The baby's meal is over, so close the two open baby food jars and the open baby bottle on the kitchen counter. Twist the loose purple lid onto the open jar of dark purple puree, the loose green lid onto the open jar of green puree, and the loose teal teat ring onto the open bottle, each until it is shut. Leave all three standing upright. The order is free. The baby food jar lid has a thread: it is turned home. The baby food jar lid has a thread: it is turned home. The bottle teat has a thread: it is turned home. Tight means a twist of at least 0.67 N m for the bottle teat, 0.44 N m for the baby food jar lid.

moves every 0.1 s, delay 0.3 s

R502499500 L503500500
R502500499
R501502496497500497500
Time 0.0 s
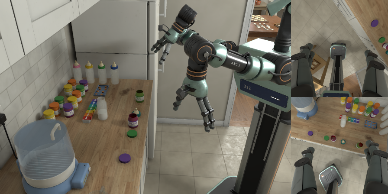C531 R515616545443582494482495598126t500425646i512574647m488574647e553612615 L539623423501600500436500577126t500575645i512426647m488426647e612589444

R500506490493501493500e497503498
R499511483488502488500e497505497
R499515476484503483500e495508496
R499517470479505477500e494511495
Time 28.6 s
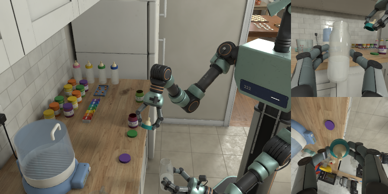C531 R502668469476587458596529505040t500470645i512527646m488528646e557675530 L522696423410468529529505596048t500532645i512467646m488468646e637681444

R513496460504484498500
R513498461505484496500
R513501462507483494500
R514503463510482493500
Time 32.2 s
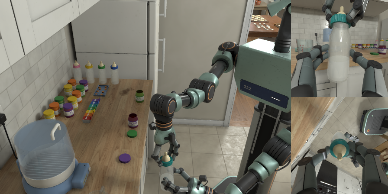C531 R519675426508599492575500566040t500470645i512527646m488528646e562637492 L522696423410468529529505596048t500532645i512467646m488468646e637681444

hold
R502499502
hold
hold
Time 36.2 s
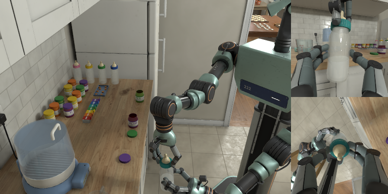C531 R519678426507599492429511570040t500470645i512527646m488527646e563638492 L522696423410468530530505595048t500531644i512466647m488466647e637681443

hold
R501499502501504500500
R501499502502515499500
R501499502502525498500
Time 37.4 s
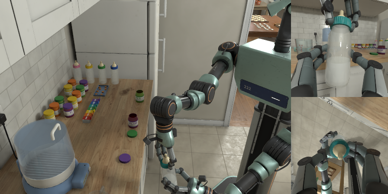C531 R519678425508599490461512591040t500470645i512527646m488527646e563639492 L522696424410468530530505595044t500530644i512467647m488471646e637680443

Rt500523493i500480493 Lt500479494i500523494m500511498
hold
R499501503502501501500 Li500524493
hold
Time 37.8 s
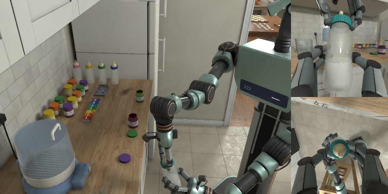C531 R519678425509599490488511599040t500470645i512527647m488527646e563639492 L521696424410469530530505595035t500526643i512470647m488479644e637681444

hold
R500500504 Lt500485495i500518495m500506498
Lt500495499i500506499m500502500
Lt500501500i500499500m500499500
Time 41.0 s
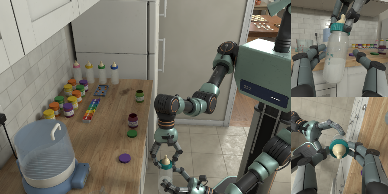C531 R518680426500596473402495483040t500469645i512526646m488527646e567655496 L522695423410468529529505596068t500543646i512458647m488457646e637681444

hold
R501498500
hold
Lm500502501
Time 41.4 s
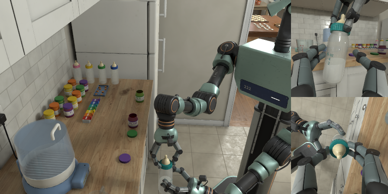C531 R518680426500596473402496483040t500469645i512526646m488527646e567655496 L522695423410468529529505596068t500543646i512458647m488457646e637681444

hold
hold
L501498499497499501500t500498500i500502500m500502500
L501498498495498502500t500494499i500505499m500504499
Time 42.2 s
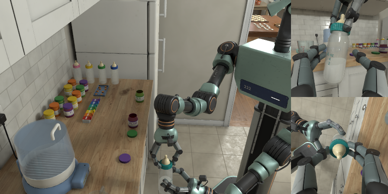C531 R518680426500596473402495483040t500469645i512526646m488527646e567654496 L522695423410468529527509596064t500541645i512460646m488459647e637680443

hold
hold
Lt500496500i500504500m500504500
Lt500495500i500505500m500505500
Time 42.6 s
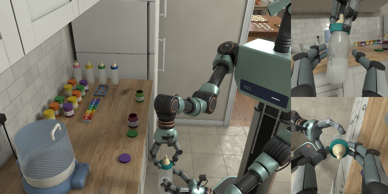C531 R518680426500596473402495483040t500469645i512526646m488527646e567654496 L521695422410468528524516596064t500541645i512459646m488459646e637680443

Lt500495500i500505500m500505500
Lt500495500i500505500m500505500
Lt500495500i500505500m500505500
Lt500495500i500505500m500501500
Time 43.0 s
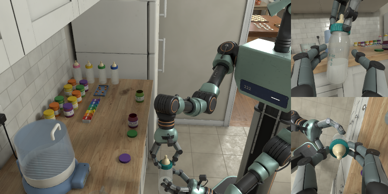C531 R518680426500596473402495483040t500469645i512526646m488527646e567654496 L521695422410468528524516596060t500539645i512462646m488462647e637680443

Lt500499500i500501500
Lt500491498i500506499m500507499
Lt500482495i500514497m500515497
Lt500476492i500519495m500521495
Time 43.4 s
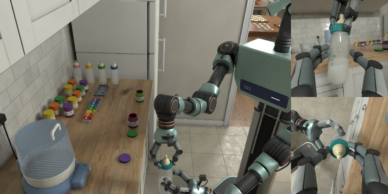C531 R518680426500596473402496483040t500469645i512526646m488527646e567654496 L521695422410468528524516596052t500534646i512466647m488465647e637680443

Lt500477493
Lt500476493i500519496m500521496
hold
hold
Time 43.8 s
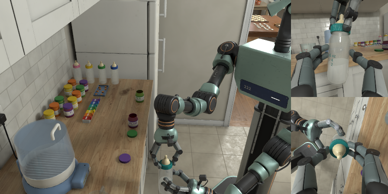C531 R518680426500596473402496483040t500469645i512526646m488527646e567654496 L521695422410468528524516596048t500532645i512467646m488466646e637680443

R501498501500510498500
R501498501500521496500
R502498501500526495500
R502498502500525496500 Li500521495m500522494
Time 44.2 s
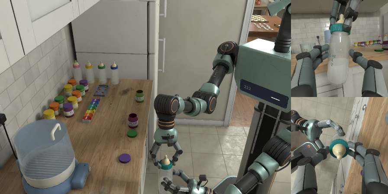C531 R518680426500596473402496483040t500469645i512526646m488527646e567654496 L521695422410468528524516596048t500532645i512467646m488466647e637680443

R501499502500516497500
R501499501500507499500
Lt500479494
hold
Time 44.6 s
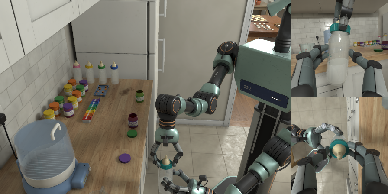C531 R518680426498596474401501514040t500469645i512526646m488527646e569655496 L521695422410468530526516595047t500530644i512466647m488465647e636680442

R502498501500503499500
R502498501500509498500
R502498501500515497500
R502499501500512498500
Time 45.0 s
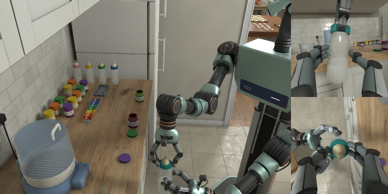C531 R518680426497597474402502519040t500469645i512526646m488527646e569655496 L522695422410468530526516595047t500530644i512466647m488465647e636679442

L500499501
hold
hold
Lt500485497i500515496m500517496
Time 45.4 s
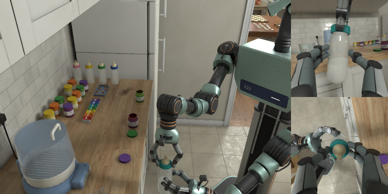C531 R518680426496597475405504531040t500469645i512526646m488527646e569655495 L522695422410468530526516595046t500530644i512468647m488466647e636679442

Lt500495499i500505499m500506499
Lt500501500i500499500m500499500
Lt500502500i500498500m500498500
Lt500503500i500497500m500497500
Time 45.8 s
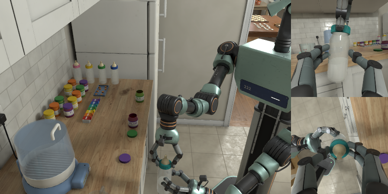C531 R518680426495597475405503532040t500469645i512526646m488527646e569655495 L522695422410468530526516595046t500530644i512468647m488466647e636679442

Lt500503500i500496500m500496500
R502498501499500499500 L501498501t500513501i500488500m500488500
Lt500514501i500490499m500491499
Lt500510501m500495499
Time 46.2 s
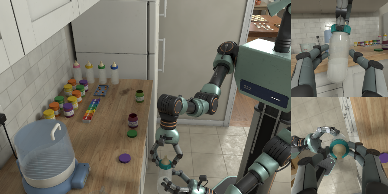C531 R518680426495597475406504533040t500469645i512526646m488527646e569655495 L521695422410468529525516596051t500533644i512465647m488463647e636680442

Lt500503501i500498500
Lm500501500
hold
hold
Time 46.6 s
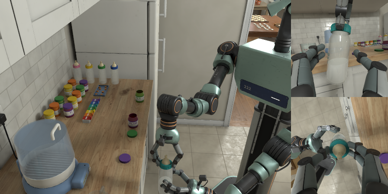C531 R519680426496597475406505533040t500469645i512526646m488527646e569655495 L521695422410468528524516596074t500546645i512455646m488454647e636680442

L503499501
R501498501 L503498501
R502496500 L504497500501501501500
R504494499499498499500 L505494498501501502500
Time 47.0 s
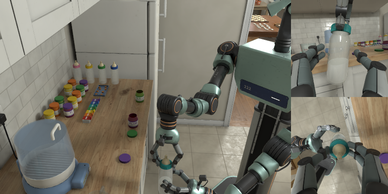C531 R519680426496597475406505533040t500469645i512526646m488527646e569655495 L521695422410468528524516596074t500546646i512455647m488455647e637680442

R508490496498495497500 L509492495502501504500
R511487494497493495500 L514489493503501506500
R515481491496491494500 L520486489504501508500
R517478489496489493500 L524484487504502510500
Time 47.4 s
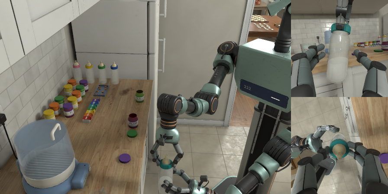C531 R519679425497597474405506532040t500469645i512526646m488527646e569655495 L522695421410467529525515596074t500546646i512455647m488455647e637680442

R519476488495488492500 L527482485504502512500
R519477487495488491500 L528481485504502512500
R519477488495488491500 L528481485504503512500
R520475487495488491500 L529480485504503512500
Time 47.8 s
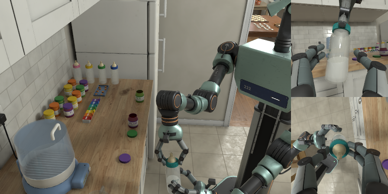C531 R526671420511595470403516517040t500469645i512526646m488527646e566648493 L531689416416454529525513596074t500546646i512455647m488455647e640681439

R519477488495488492500 L528480486503503512500
R519478488495488492500 L528481487502503512500
R516481490496490493500 L524483489502502511500
R513484492497492494500 L520486492502502509500
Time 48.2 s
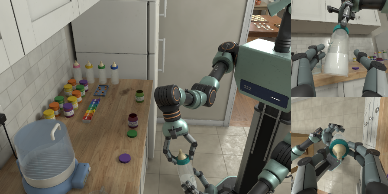C531 R533663415526591467404528501040t500469645i512526646m488527646e564641492 L541682409425441528526512596074t500546646i512455647m488455647e643682436

R509488496498495496500 L514489495501501506500
R506492499498497498500 L509492497500501503500
hold
R502498501499499499500 L502497502500500501500
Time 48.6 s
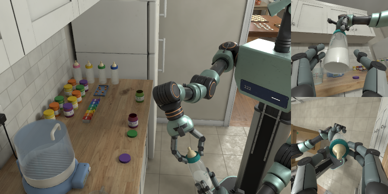C531 R540655410541585467409538484040t500469645i512526646m488527646e562628490 L552675404436428529528513595074t500546646i512455647m488455647e645681433

L501498502
hold
hold
hold
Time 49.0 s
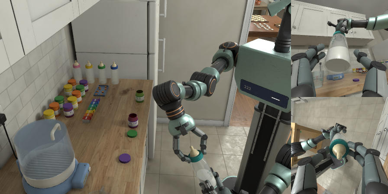C531 R541654409542584467410539482040t500469645i512526646m488527646e562627490 L553674403438427529528514595074t500546646i512455647m488455647e645681432

hold
R502499503 L501498502
R502500504 L501498503
hold
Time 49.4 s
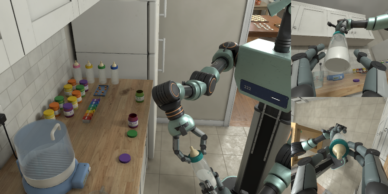C531 R541654409543584467410539482040t500469645i512526646m488527646e562627490 L553674403438427529528514595074t500546646i512455647m488455647e645681432

hold
hold
L500499500t500496500i500505500m500505500
R501498502 L499499500
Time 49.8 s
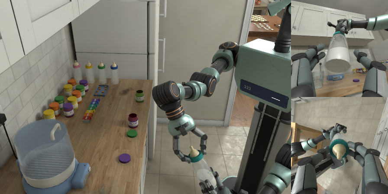C531 R541654409543584467410539482040t500469645i512526646m488527646e562628490 L553674403438427529528514595074t500546646i512455647m488455647e645681433

Lt500496500m500505500
Lt500496500i500505500m500505500
Lt500495500i500505500m500505500
Lt500495500i500505500m500505500
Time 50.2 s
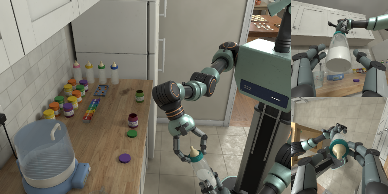C531 R541654409543584467410539482040t500469645i512526646m488527646e562628490 L553674403438427529528514595068t500543646i512458647m488458647e644680432

Lt500495500i500505500m500505500
Lt500495500i500505500m500505500
Lt500495500i500505500m500505500
Lt500494500i500506500m500505500
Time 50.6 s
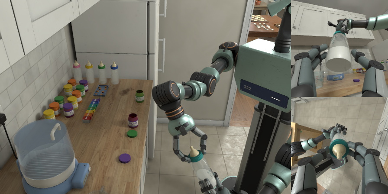C531 R541654409543584467410539482040t500469645i512526646m488527646e562627490 L552674403438427529528514595058t500538646i512463647m488464647e644680432

Lt500499500i500501500m500501500
Lt500490497i500507498m500507498
L501498501t500481494i500514496m500514496
Lt500474492i500519495m500519495
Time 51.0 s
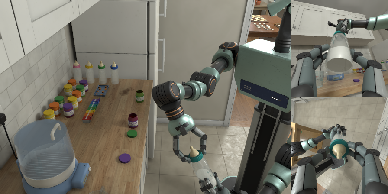C531 R541654409543584467410539482040t500469645i512526646m488527646e562627490 L552674403438427529528514595049t500534646i512467647m488468647e644680432

Lt500476492
R501498502500501500500 Lt500475492i500520495m500519495
R502498503504507498500 Lt500476492
R502498503507514496500
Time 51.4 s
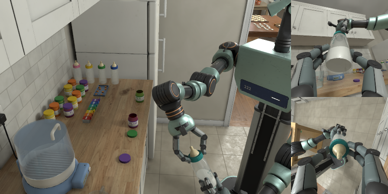C531 R541654409543584467410539482040t500469645i512526646m488527646e562627490 L552674403438427529528514595046t500532645i512468646m488469646e643680432

R501499503508517495500
R501499502508517494500
R501498502506512496500
hold
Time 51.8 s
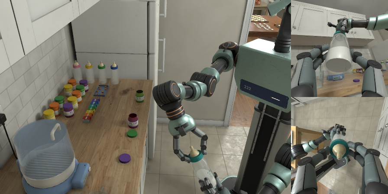C531 R541654409541585467410543496040t500469645i512526646m488527646e562629490 L552674403438427529529514595045t500531645i512468646m488469646e643680431

hold
hold
R501499503503506498500
R501499503505510497500 L503498501
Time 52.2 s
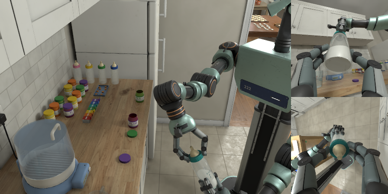C531 R541654409541585467412546509040t500469645i512526646m488527646e562628490 L552674403438427529530513595045t500531645i512467647m488470646e643680431

hold
R500498502502505499500 L502498501
hold
Lt500477493i500522494
